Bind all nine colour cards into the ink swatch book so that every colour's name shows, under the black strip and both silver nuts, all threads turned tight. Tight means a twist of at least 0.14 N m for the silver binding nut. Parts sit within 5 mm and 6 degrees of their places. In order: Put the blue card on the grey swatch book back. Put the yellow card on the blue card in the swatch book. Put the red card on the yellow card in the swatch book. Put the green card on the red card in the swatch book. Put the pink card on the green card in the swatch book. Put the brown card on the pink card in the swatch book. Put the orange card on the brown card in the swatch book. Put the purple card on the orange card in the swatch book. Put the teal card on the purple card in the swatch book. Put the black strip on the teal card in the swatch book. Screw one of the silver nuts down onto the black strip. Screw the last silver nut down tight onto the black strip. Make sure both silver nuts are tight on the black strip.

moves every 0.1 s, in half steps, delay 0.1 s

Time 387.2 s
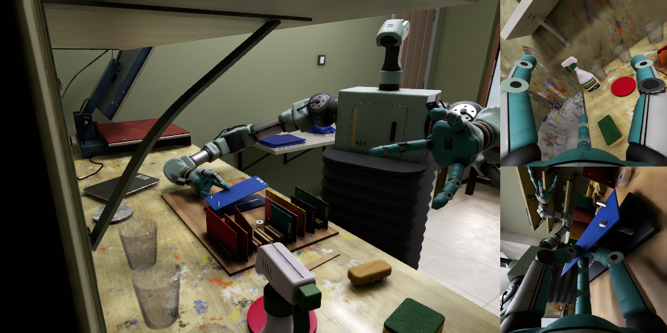C518 R479597482579507439510597523000t500489646i505503646m494503646e481578567 L566540383412509454455516588142t500582647i571459647m429459647e658592400

R496502495521500513500t500497500i502501500m498501500
R498502493527500517500t500497499i503501499m497501499
R498500493536500522500t500492500i509505500m491505500
R499498494546500529500i510506500m489506500
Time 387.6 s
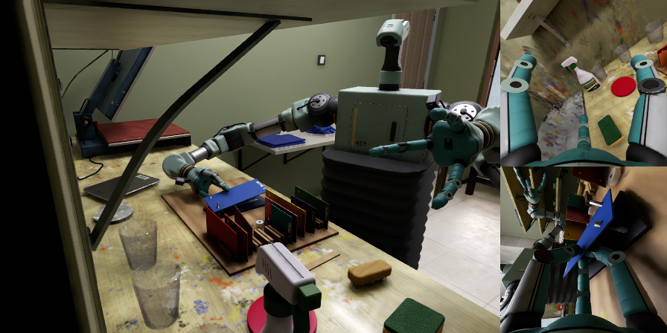C518 R478598482578518441504594533006t500486646i508504646m492505646e480575567 L566540383412509454455516588142t500582647i571459647m429459647e658592400

R501498498556500536500t500496501
R502500501562500541500
R499500504566500541500m498501501
R496504509568500543500
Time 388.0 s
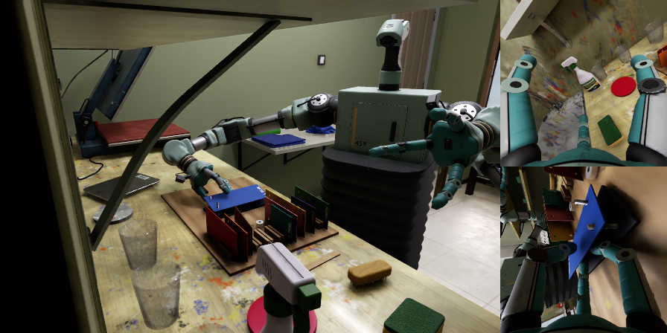C518 R477600481573546450488581557024t500480646i517510646m482511646e478568567 L566540383412509454455516588142t500582647i571459647m429459647e658592400

R492504514566502541500m501500500
R491502518560502539500m501499500
R490496520554502535500
R493480517540500527500i501500501
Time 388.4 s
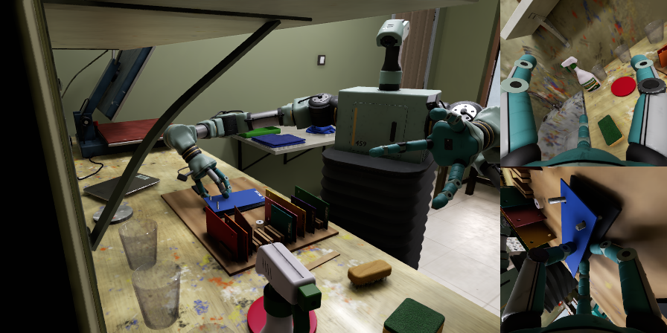C518 R476602483559576472473551582025t500479647i517510646m482512647e475560562 L566540383412509454455516588142t500582647i571459647m429459647e658592400

R493468512529500519500m500497500
R498468506m500499500
R502478504509500504500
hold
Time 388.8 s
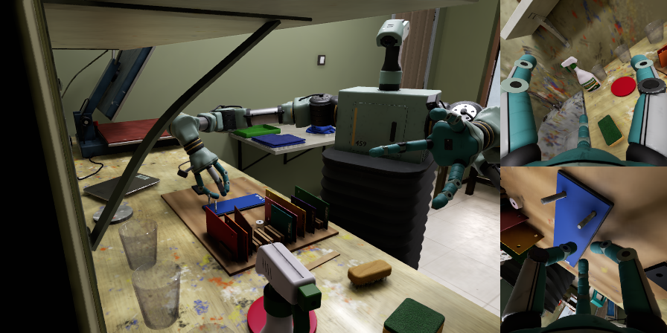C518 R474599486549586487469531590025t500480647i518510647m482510647e474555558 L566540383412509454455516588142t500582647i571459647m429459647e658592400

hold
hold
hold
R514480498500510497500t500501499i498499499m503499499
R526464492502522494500t500506498i492496497m508496497
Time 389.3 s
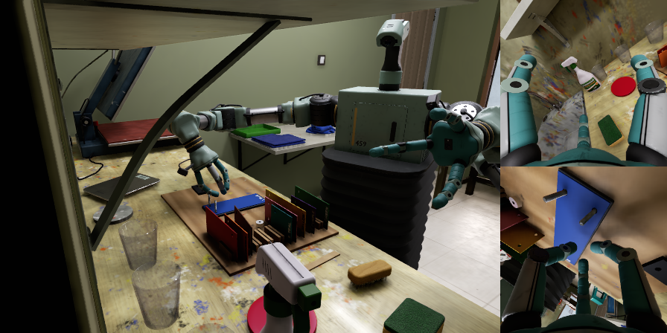C518 R474598486548587489468529590025t500480647i518510647m482510647e473554558 L566540383412509454455516588142t500582647i571459647m429459647e658592400

R546456484505540489500t500501500i498499499m502499499
R561458475511554485500t500505498i493496497m506496497
R574466467515564486500t500500501i500500501m499501501
R581472460519570487500t500502499i498499499m502499499
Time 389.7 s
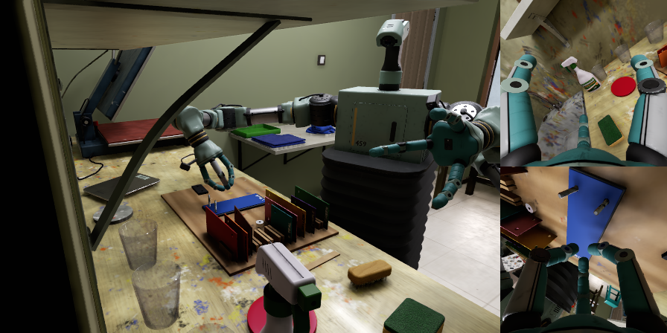C518 R479593484550585482486528595016t500483646i514508645m487507645e474555560 L566540383412509454455516588142t500582647i571459647m429459647e658591400

R586476457523574489500t500505498i493496497m507496497
R590476452526576492500t500499500i500500501m500500501
R591476448530576497500t500503499i496498498m504498498
R595476441533576499500t500497502i505503503m495503503
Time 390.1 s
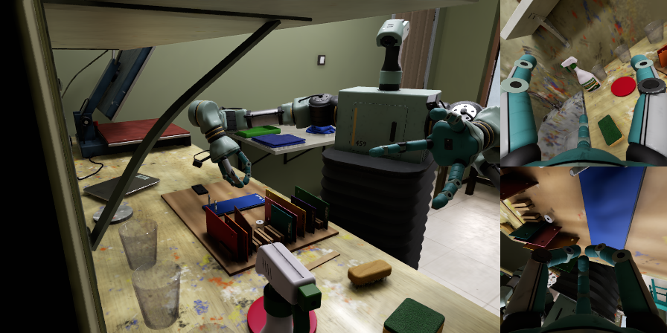C518 R492589477546585474524517596006t500487644i509505644m491505643e474558560 L566540383412509454455516588142t500582647i571459647m429459647e658592400

R599474433535576506500t500501500i498499499m502499499
R600474427538576513500t500505498i493496497m507496497
R596474427539572521500t500499502i503502502m497502502
R588478428535566526500t500497502
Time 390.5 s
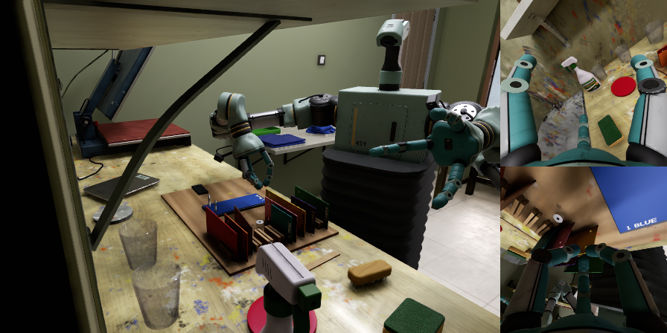C518 R507585467533591474561501579006t500487645i509505644m491505644e473559546 L566540383412509454455516588142t500582647i571459647m429459647e658592400

R569486439528552526500
R550496455521536523500
R531502475512522514500
hold
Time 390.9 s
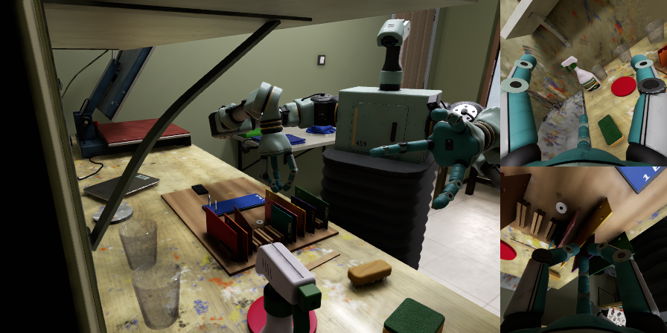C518 R518583457513598483582499557015t500484647i513508647m487508647e476552522 L567540383412509454455516588142t500582647i571459647m429459647e658591400

hold
R502500501
hold
hold
